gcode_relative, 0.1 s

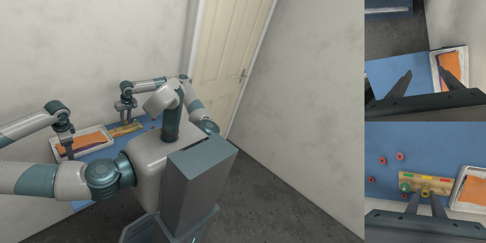R 609 -77 874, 17 0 -99, 0 100 0, 31. L 460 285 912, 17 0 -98, 98 1 17, 90. Base. Camera -339 334 1620, 59 -57 -57, -62 -77 14

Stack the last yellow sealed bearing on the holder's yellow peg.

T1 G91 G1 X0.2 Y0.1 Z-3.0 A0.0 B0.0 C0.0 S25.2
